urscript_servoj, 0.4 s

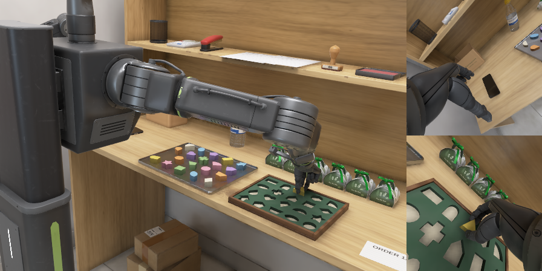R joints 76 69 -102 93 57 -32 41, 544 -377 31, 0 1 -100, 100 5 0, 20, tips 13 23 104, 20 56 105, 5 56 105, -9 36 47, -18 35 43. L joints -57 71 82 131 83 -81 23, 361 413 282, 0 0 -100, -100 0 0, 81, tips 13 10 103, 18 -89 104, 3 -90 105, -11 -90 102, -24 -88 86. Torso joints 666. Base. Camera -454 -818 552, 72 61 -33, 66 -75 5
servoj([1.3184, 1.2077, -1.7859, 1.6290, 1.0004, -0.5652, 0.7216]) # right
rq_move(191) # right
set_thumb([0.013, 0.023, 0.104]) # right
set_index([0.020, 0.056, 0.105]) # right
set_middle([0.005, 0.056, 0.105]) # right
set_ring([-0.009, 0.036, 0.047]) # right
set_little([-0.018, 0.035, 0.043]) # right
servoj([-0.9900, 1.2397, 1.4346, 2.2895, 1.4565, -1.4087, 0.3957]) # left
rq_move(0) # left
set_thumb([0.013, 0.010, 0.103]) # left
set_index([0.018, -0.089, 0.104]) # left
set_middle([0.003, -0.090, 0.105]) # left
set_ring([-0.011, -0.090, 0.102]) # left
set_little([-0.024, -0.088, 0.086]) # left
set_torso([0.666])
set_base([0.000, 0.000, 0.0000])

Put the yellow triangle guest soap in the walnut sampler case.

servoj([1.3147, 1.2061, -1.7863, 1.6263, 0.9969, -0.5617, 0.7243]) # right
rq_move(187) # right
set_thumb([0.013, 0.022, 0.104]) # right
set_index([0.020, 0.057, 0.105]) # right
set_middle([0.005, 0.057, 0.105]) # right
set_little([-0.017, 0.034, 0.043]) # right
